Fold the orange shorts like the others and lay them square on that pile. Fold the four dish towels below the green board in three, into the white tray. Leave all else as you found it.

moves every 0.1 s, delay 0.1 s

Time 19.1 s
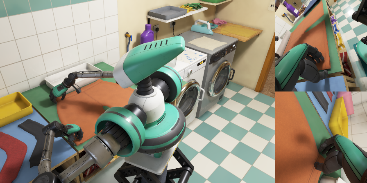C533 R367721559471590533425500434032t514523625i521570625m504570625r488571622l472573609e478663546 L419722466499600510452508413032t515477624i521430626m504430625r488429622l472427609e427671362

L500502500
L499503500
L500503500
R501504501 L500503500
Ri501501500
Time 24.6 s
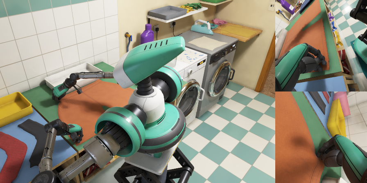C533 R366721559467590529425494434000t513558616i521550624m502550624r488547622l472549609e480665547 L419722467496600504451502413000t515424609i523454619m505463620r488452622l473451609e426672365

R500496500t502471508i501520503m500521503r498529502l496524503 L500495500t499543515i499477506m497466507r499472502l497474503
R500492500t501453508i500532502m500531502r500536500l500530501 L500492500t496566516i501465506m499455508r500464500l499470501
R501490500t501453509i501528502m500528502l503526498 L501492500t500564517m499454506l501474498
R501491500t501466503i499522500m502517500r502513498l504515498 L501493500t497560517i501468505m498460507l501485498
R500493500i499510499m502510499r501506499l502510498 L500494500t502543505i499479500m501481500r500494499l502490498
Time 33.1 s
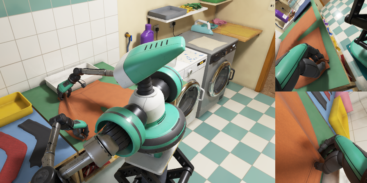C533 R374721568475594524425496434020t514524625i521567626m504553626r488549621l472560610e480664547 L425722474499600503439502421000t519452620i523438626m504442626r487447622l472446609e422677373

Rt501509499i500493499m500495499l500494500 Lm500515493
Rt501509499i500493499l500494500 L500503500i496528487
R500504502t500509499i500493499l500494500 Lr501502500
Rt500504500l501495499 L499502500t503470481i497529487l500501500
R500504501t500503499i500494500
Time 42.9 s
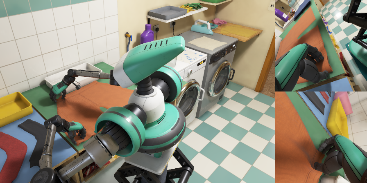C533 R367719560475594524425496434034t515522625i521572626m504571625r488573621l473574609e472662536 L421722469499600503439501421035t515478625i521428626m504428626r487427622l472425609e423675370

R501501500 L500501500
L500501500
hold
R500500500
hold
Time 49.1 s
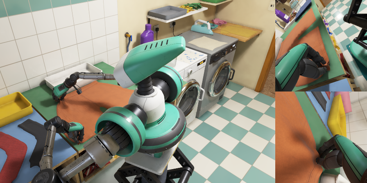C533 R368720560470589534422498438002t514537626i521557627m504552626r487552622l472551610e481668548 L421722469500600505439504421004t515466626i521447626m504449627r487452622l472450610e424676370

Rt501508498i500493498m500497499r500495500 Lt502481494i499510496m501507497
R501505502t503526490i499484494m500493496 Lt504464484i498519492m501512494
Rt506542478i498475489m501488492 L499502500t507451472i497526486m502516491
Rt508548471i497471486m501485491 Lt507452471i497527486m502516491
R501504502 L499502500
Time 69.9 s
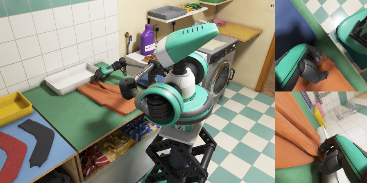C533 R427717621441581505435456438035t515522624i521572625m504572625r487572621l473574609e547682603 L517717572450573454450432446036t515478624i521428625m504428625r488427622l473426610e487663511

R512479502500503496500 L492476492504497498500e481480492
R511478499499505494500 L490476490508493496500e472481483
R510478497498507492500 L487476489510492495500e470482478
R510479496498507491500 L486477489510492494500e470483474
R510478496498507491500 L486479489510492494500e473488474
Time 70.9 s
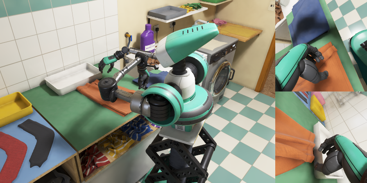C533 R440696619467594511414475456035t515522624i521572625m504572625r487572621l473574609e558668613 L504694563474592472458463417036t515478624i521428625m504428625r488427622l473426610e461653485

R509485493498507491500 L481487490511491495500
R509486493498507491500 L480489490511492494500
R509489492498507490500 L479491490510492494500
R509491491498507491500 L479493490510492495500
R508492492498506492500 L480495491509492495500
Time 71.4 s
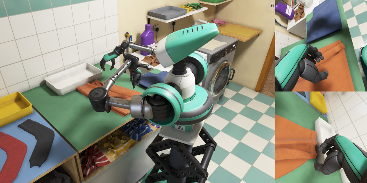C533 R446690615485598511405489469035t515522624i521572625m504572625r487572621l473574609e557662614 L494689558487598488470485406036t515478624i521428625m504428625r488427622l473426610e454657467

R507495492499506492500 L481497491508493495500
R506497494499505494500 L484498493507495496500
R504498495499503496500 L488499495505496497500e498502481
L494499498
R501500499500500499500 L499499499501500500500
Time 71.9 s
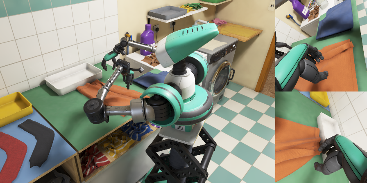C533 R449688611497599510403499478035t515522624i521572625m504572625r487572621l473574609e555660614 L485688555495600500480499402036t515478624i521428625m504428625r488427622l473426610e452660455

R501500500
Re501496501
L500500500
hold
hold
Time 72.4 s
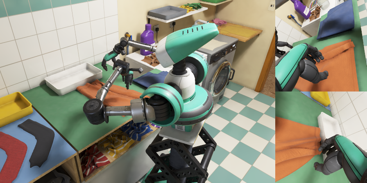C533 R450688611498599510403500478035t515522624i521572625m504572625r487572621l473574609e556659615 L485688555495600501479500402036t515478624i521428625m504428625r488427622l473426610e452660455

hold
R497500497500497498500t500494500i500505500m500505500r500506500l500506500 L505500503502501499500t500506500i500495500m500494500r500494500l500494500
R493501493501493496500t500489500i500511500m500511500r500512500l500511500 L510501506504502499500t500511500i500489500m500489500r500488500l500488500
R490503490502490495500t500486500i500514500m500514500r500514500l500513500 L513503509506503498500t500514500i500486500m500486500r500486500l500486499
R490506489502488494500 L515505510507504498500
R491508490502487493500 L516507510507504498500
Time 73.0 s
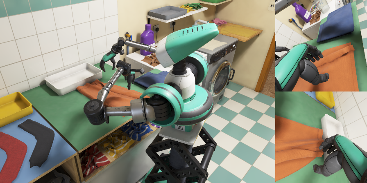C533 R447689608503599512406506467058t515511624i521584626m504584625r487585621l472587609e548658612 L490689558498600508476507403059t515490624i521416626m504416625r487415622l473413609e453664456

R491510491503487493500l500501500 L515509510508504497500
R492512492503487494500 L513512508508504497500
R494513493502487494500 L511514507508504498500
R495515494502487493500 L510515507508504498500
R495517495503487493500 L510516507508504497500
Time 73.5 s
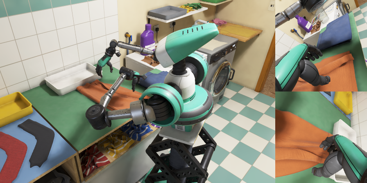C533 R443695604512598518419520445064t515507624i521587625m504587625r487587621l472589609e536658605 L497695564503598522469522407065t515493624i521413626m504413625r487413622l473411609e455672456

R496518496503487494500 L508518505508504497500
R498519497502487494500 L506519504507503498500
R499520498502489494500 L505520504506503498500
R500520499502491495500 L505521504506503498500
R501522500 L504523503
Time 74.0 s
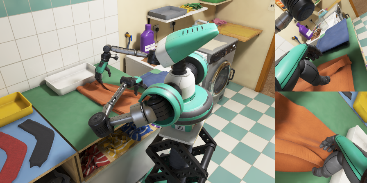C533 R441706603518595526436531429064t515507624i521587625m504587625r487587621l472589609e527659597 L501705567509594534464535413065t515493624i521413626m504413625r487413622l473411609e459681452

R502523501 L503524502
R502520502 L502522502
R502515502500499500500 L501517501
R501508501 L500509500
hold
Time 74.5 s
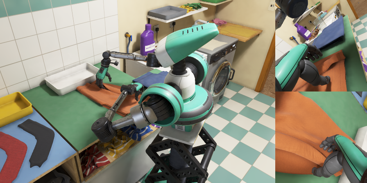C533 R442716604519595527439533427064t515507624i521587625m504587625r487587621l472589609e527663596 L502717568510593536464537414065t515493624i521413626m504413625r487413622l473411609e461686451

hold
hold
R503500503 L503500503
R506500506 L506500506
R508500508 L508500508
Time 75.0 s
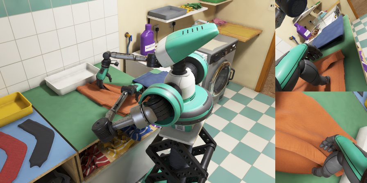C533 R443716605519594527439533427064t515507624i521587625m504587625r487587621l472589609e528663597 L504717569510593536463537414065t515493624i521413626m504413625r487413622l473411609e461686453

R509500509500501501500 L509500510
R510500510e511499511 L509500511
R510500510 L509500511501501500500
R510499510 L509499510
R510500509 L508499511e502500513
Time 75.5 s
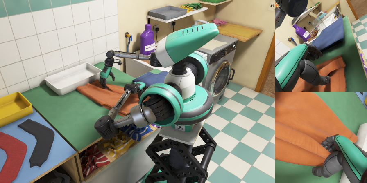C533 R449717610518595527438532428064t515507624i521587625m504587625r487587621l472589609e534664602 L508717575510593536463537415065t515493624i521413626m504413625r487413622l473411609e463688460

R510499509 L508499511e502499513
R511499509 L508499511
R511499508 L508499512
R512499508 L507499512
R511499507 L506498511
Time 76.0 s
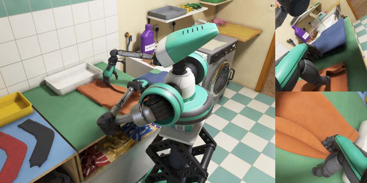C533 R454716615518595527438532428064t515507624i521587625m504587625r487587621l472589609e540664606 L512717581510593536463537415065t515493624i521413626m504413625r487413622l473411609e465688467

R509499506 L505498510
R507499505 L504498508
R506499503 L503498506
L501499503
hold
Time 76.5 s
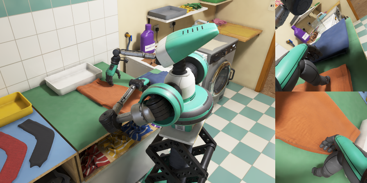C533 R458716618518595526438532428064t515507624i521587625m504587625r487587621l472589609e543664608 L514716585510593536463537415065t515493624i521413626m504413625r487413622l473411609e467688471

hold
R500499500
R500496500t500496500i500503500m500503500r500504500l500503499 L499497499t500504500i500497500m500496500r500496500l500497499
R500486500t500495500i500505500m500505500r500505500l500505498 L496486496t500505500i500495500m500495500r500495500l500496499
R500476500 L493476492499499500500
R500473500500503501500l500502499 L489474488498497500500l500498499
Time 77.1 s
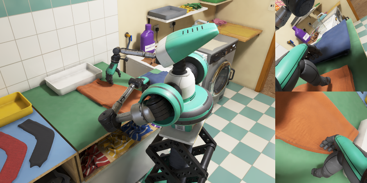C533 R458710618518595527438532428073t515503624i521591626m504591625r487591621l472593608e543662608 L513711584510593536463537415074t515497624i521409626m504409625r487408622l473407608e465686470

R501475499499506501500 L486476486498495499500l500499500
R502479500497510502500l500499501 L484480485496492499500
R503483500497513503500l500501500 L483483485495490499500l500500501
R505486501497514503500l500499500 L482486485495488498500
R507487500496514503500l501500500e517495509 L481487485494488498500
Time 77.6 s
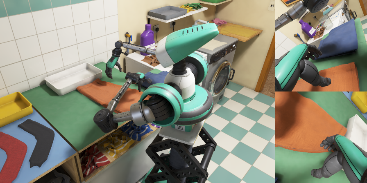C533 R459700617519596519424526440074t515502624i521592625m504592625r487592621l472594608e548660611 L503700576507595531479531407075t515498624i521408626m504408625r487408622l473407608e461682464

R508488499496514503500l500501500e518496509 L481488485494489499500l500499500
R508489498496515503500l500501500 L480490486494489499500
R509491498497515503500 L479491486494488499500
R509492498497514503500 L478492486494488499500e494488491
R510493497496513503500 L479493487494489498500
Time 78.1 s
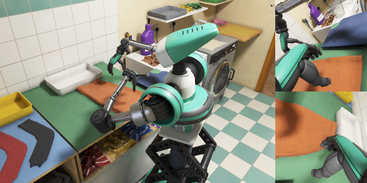C533 R464695616516598508409518462074t515502624i521592625m504592625r487592621l472594608e558659615 L492695567503598521501521402075t515498624i521408626m504408625r487408622l473407608e458677459

R510494497496514503500 L479494488494489498500
R509496496497514503500 L479496488494488499500
R508496496497514503500 L479496489495488499500
R508498495497514503500 L480498490496489499500
R508499494497514502500 L481500490496490499500
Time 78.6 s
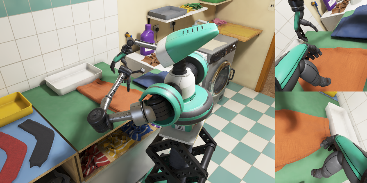C533 R468692613511599498401511486074t515502624i521592625m504592625r487592621l472594608e569660618 L480693561503599513523512403075t515498624i521408626m504408625r487408622l473406608e456674455

R508499493498514502500 L481500491497491498500
R507499493499515502500 L481499492499492498500
R507500492500515502500 L480500493499492498500
R507500490500514502500 L480501493499491498500
R507500490499514502500 L480500494499491499500
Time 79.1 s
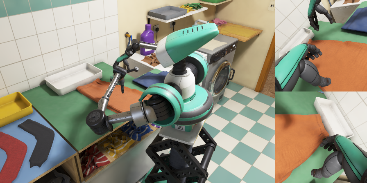C533 R472692609505600493401506514074t515502624i521592625m504592625r487592621l472594608e577659618 L470693556505599510539507408075t515498624i521408626m504408625r487408622l473406608e455673451

R508501489499515502500 L480500495499491499500
R508501488499515502500 L479500496499492498500
R508501488499514502500 L479501497499492498500
R507501487499514501500 L480502497499491498500
R507501486499515501500 L480502498499491498500
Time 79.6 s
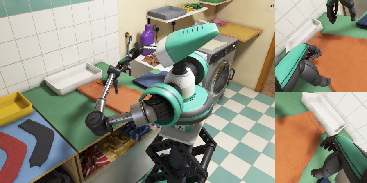C533 R476693602499600491409503540074t515502624i521592625m504592625r487592621l472594608e581659618 L458693554507599509554504416075t515498624i521408626m504408625r487408622l473406608e455673449

R507502486500515502500 L479502499499492498500e498495500
R507503486500514502500e499498500 L479501499499492499500
R507503486499513501500 L481502499499492499500
R506502488499512501500 L484502500499493499500
R505502490500509501500 L488503501499495499500
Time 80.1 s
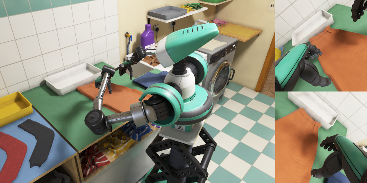C533 R480694595494599491422501563074t515502624i521592625m504592625r487592621l472594608e581659618 L448695553509599508566500425075t515498624i521408626m504408625r487408622l473406608e455671449

R503501492500506501500 L491502501500496499500
hold
L499499500
R501500500500500500500 L500499500
hold
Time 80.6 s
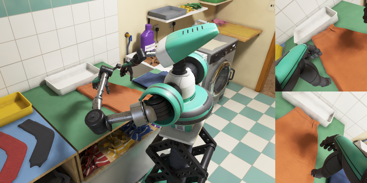C533 R481695593492599491426500567074t515502624i521592625m504592625r487592621l472594608e580659618 L445695554509599508569500427075t515498624i521408626m504408625r487408622l473406608e455671450

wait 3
R500500500
hold
hold
R499509501 L499508501
R497518502 L498517503500499501500
R496526503 L498525506500498501500
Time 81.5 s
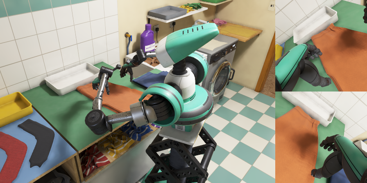C533 R480699594492599491426500567074t515502624i521592625m504592625r487592621l472594608e580661618 L445699554509599508569500427075t515498624i521408626m504408625r487408622l473406608e455673450

R496530504501499501500 L498530507501498501500
R496533504 L497532507501498501500
R496531503501499501500 L497531506501498501500
R497525502 L498524505501498501500
R498517502 L499517504
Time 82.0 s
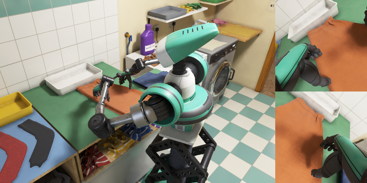C533 R478716595491599492425499566074t515502624i521592625m504592625r487592621l472594608e580666617 L444716558507599510571502430075t515498624i521408626m504408625r487408622l473406608e458680451

R499508501 L499508502500499500500
hold
hold
hold
R500500500 L500500499
R500501500 L500501500
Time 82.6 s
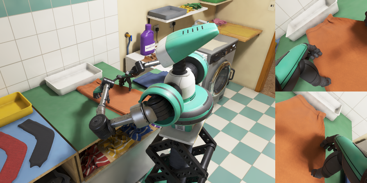C533 R477717596491599492425498566074t515502624i521592625m504592625r487592621l472594608e580667617 L443717558507599510572502431075t515498624i521408626m504408625r487408622l473406608e459681452

R500502500 L500503500
R500503500 L500503500
R500503500 L500503500
R500503500 L500503500
R500503500 L501503500
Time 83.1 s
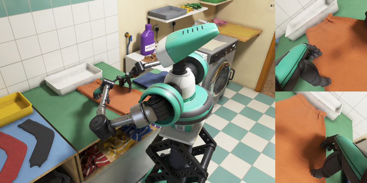C533 R477719596491599492425498566074t515502624i521592625m504592625r487592621l472594608e580667617 L443719559507599510572502431075t515498624i521408626m504408625r487408622l473406608e459681452

R500503500 L501503499
R500503500 L500503499
R500503500 L500503500
R500503500 L500503500
R501503500 L500503500
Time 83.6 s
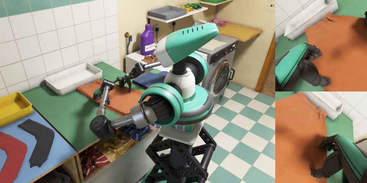C533 R477721596491599492425498566074t515502624i521592625m504592625r487592621l472594608e580668617 L443720558507599510572502431075t515498624i521408626m504408625r487408622l473406608e459682451

R501503500 L500503500
R500503500m500500501 L500503500
R500503500 L500503500
L500504500
hold
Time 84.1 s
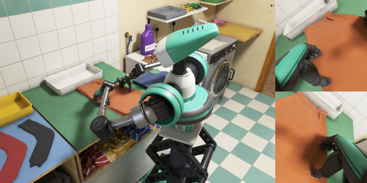C533 R477721596491599492425498566074t515502624i521592625m504592625r487592621l472594608e580668617 L443722558507599510572502431075t515498624i521408626m504408625r488408622l473406608e460683451

L499503500
Rt499499500
R500504500
L500503500m500500501
hold
L500504500
hold
Rm500501500
Rt499499501
Lm500499500
R500503500t500503500i500498500m500497500r500496500l500498501 Lt500497500i500502500m500502500r500503500l500507502
Rt500501499i500495500m500495500r500494500l500496502 Lt500494500i500504500m500505500r500505500l500509502
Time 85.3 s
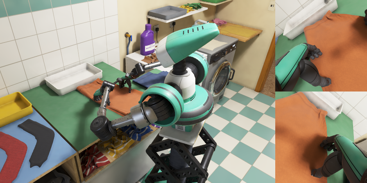C533 R477721596491599492425498566074t515502625i521592625m504592625r487592621l472594608e580668616 L443722558507599510572502431075t515498624i521408626m504408626r488408622l473407608e460683452

L499503500i500504500
Rt500504500i500495500m500495500r500494500l500496501 Lt500494500i500504500m500505500r500505500l500505500
Rt500506500i500495500m500495500r500495500l500495500 Lt500494500i500504500m500505500r500505500l500503500
Ri500495500m500495500r500495500l500495500 Lt500494500i500504500m500505500r500505500l500503500
Rt500506500i500495500m500495500r500495500l500495500 Lt500493500i500504500m500505500r500505500l500504500
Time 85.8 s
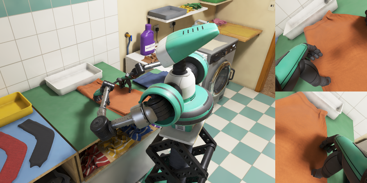C533 R477721596491599492425498566067t515504624i521585625m504587625r487583621l473586609e580668616 L443722559507599510572502430066t515495624i521414625m504413625r488414621l473417609e460683452

Rt500506500i500495500m500495500r500495500l500495500 Li500505500m500505500r500505500
Rt500507500i500495500r500495500l500495500 Lt499493501m500505500r500505500l500503500
Ri500495500m500495500r500495500l500495500 Li500505500m500505500r500505500l500504500
Rt500507501i500495500r500495500l500495500 Lt499494500i500505500m500505500r500505500
Ri500495500m500495501r500496500l500495500 Lt500495500i500505500m500505500r500505500l500504500
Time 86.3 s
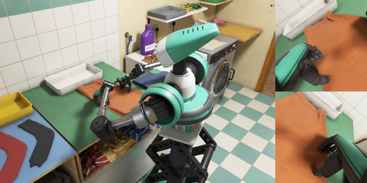C533 R477721596491599492425498566057t515508624i521578626m504582625r487575621l472578609e580668616 L443722558507599510572502430057t515491625i521421626m504418626r488420622l473423609e460683452

Rt500506500i500495500r500495500l500495500 Li500505500m500505500r500505500l500504500
Rt500505500i500494500m500495500r500496500l500495500 L500503500t500495500i500505500m500505500r500505500l500504500
Rt500505500i500494500m500495500r500496500l500495500 Li500505500m500505500r500505500l500504500
Rt500506500i500494500m500495500r500496500l500495500 Lt500494500i500506500m500506500r500505500l500504500
R501503500i500494500m500495500r500496500l500495500 Lt500494500i500506500m500506500r500505500l500505500
